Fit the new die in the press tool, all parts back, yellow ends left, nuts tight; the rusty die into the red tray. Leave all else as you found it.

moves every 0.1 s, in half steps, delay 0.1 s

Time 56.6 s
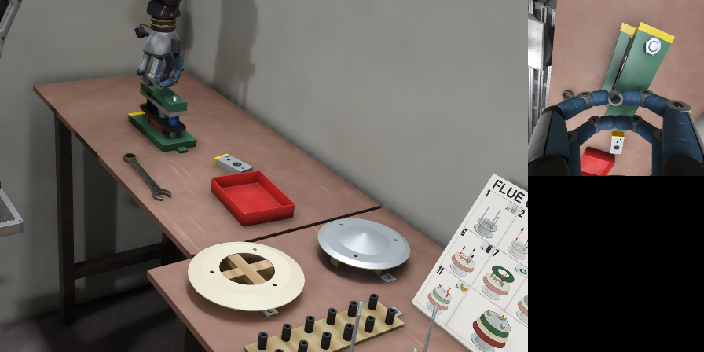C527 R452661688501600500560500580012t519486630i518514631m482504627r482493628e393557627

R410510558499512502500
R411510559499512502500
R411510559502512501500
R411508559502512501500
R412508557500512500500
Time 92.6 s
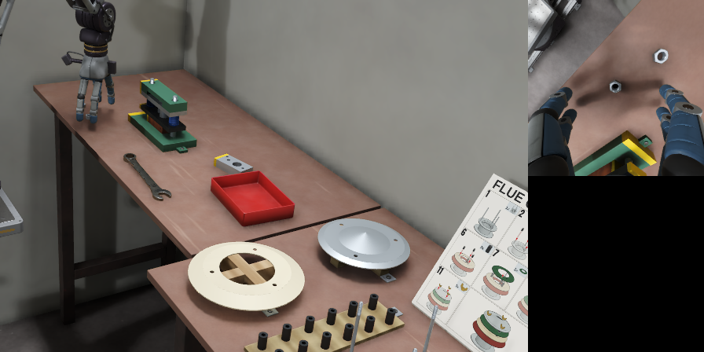C527 R410688707500600500515500599126t518428647i518572647m482572647r482428647e381561644

R500496500t500506500i500498500m500499500r500503500
R500478500500506500500t500511500i500494500m500495500r500507500
R502456501500514500500t500512500i500491500m500492500r500510500
R504430500500522500500t500510500i500490500m500490500r500510500
R508414498500528500500t500507500i500490500m500489500r500510500
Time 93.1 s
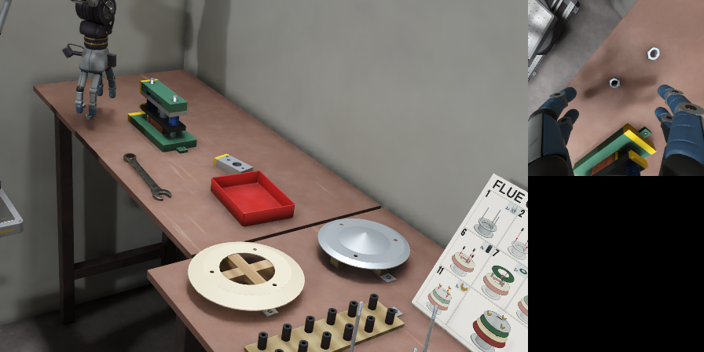C527 R410683707501600500520500598116t518436647i518568647m482569647r482433647e380560642

R525408494500534500500t500505500i500490500m500489500r500510500
R542414488500538500500t500504500i500489500m500489500r500511500
R562430481500538500500t500504500i500489500m500489500r500511500
R579448477500536500500t500506500i500489500m500489500r500511500
R590468474500536500500t500507500i500489500m500489500r500510500
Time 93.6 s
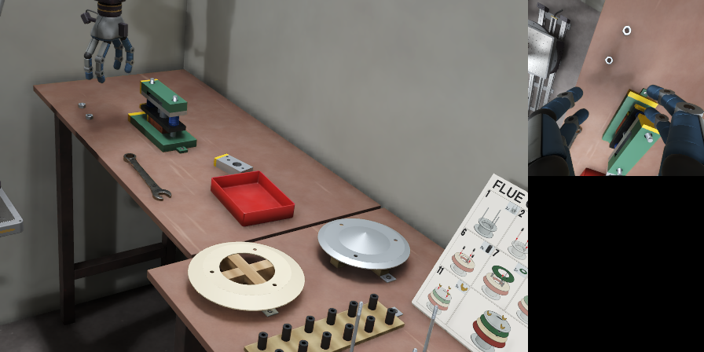C527 R421659704500600500553500585088t518446647i518550647m482550647r482451647e379555631

R594482472498534499500t500508500i500495500m500496500r500505500
R596492471498530499500t500508500i500495500m500496500r500504500
R596496471500530500500t500504500i500499500m500500499r500501500
R591504472500532500500i500489499m500489499r500511499
R579516477498530499500t500498500i500499500m500499500r500501500
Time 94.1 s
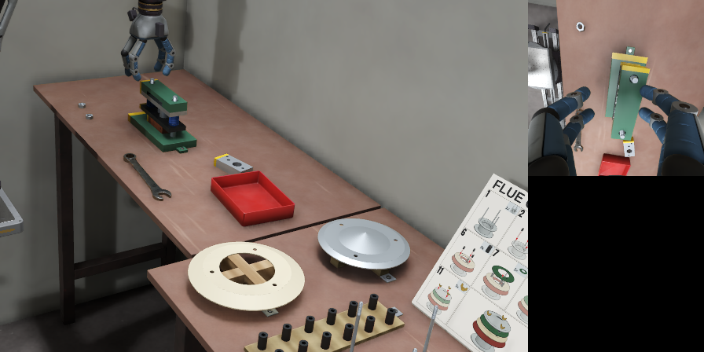C527 R447655696500600500576500565070t518456647i518542647m482542647r482458647e389557630

R545528487498520499500t500502500m500499500
R514534497501510498500t500504499m500503500
R500522500t500504500
hold
hold
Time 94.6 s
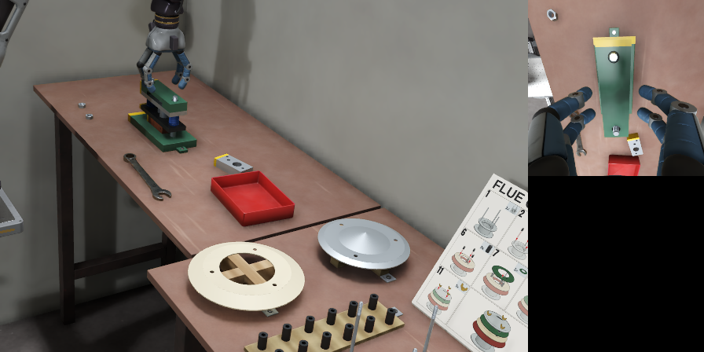C527 R456661694500600500584500554065t518459647i518540647m482541646r482459647e396560632

hold
R498518499
R498538499
R500552500
R500554500
R500558500
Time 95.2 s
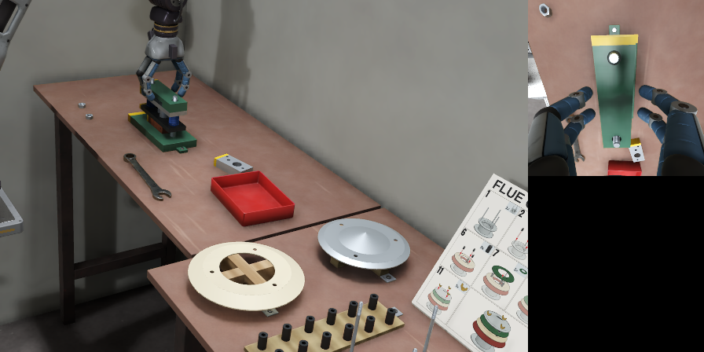C527 R455668694500600500584500554065t518460647i518541647m482541646r482459647e397562634

R500556500t500502500i500498500m500498500r500502500
R498550499t500505500i500495500m500495500r500505500
R500536500
R500520500t500505500i500495500m500495500r500505500
Rt500505500i500495500m500495500r500505500
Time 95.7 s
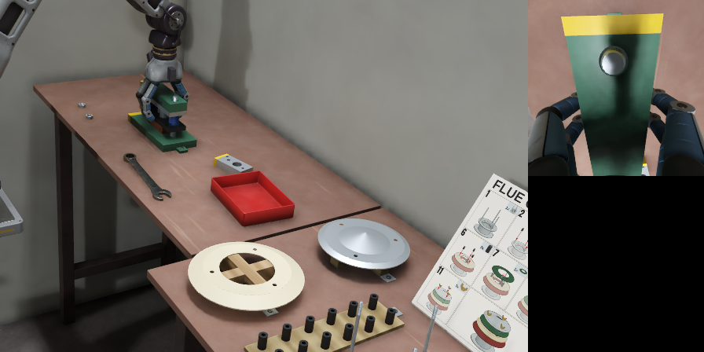C527 R455682694500600500584500554058t518463647i518537647m482537646r482463647e401566638

Rt500505500i500495500m500495500r500505500
Rt500506500i500495500m500495500r500505500
Rt500506500i500495500m500495500r500505500
Rt500501500i500494500m500495500r500505500
Rt500507498i500491498m500492498r500509498
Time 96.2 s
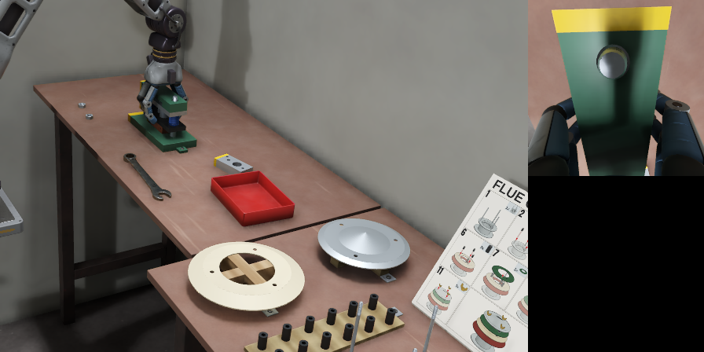C527 R455683694500600500584500554045t518469647i518531647m482531647r482469647e402566638

Rt500521493i500472490m500473491r500528490
Rt500533486i500456479m500457480r500544479
Rt500537483i500452474m500453475r500548474
Rt500536484r500547476
Rt500535484
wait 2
R500486500
R500474500
R500464500
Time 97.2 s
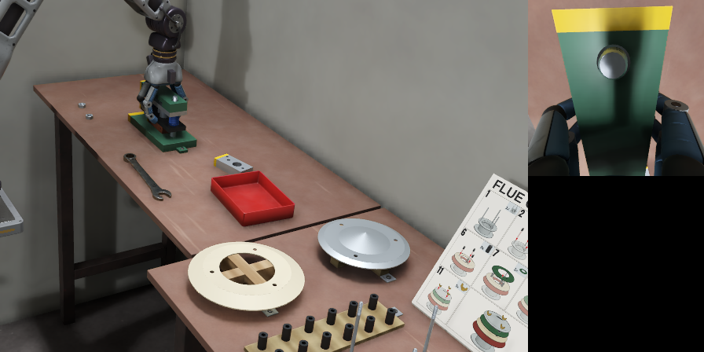C527 R455683694500600500584500554041t518472646i518529646m482529646r482472646e402566638

R502452501
R502442501
R502418501
R500412500
R500418500
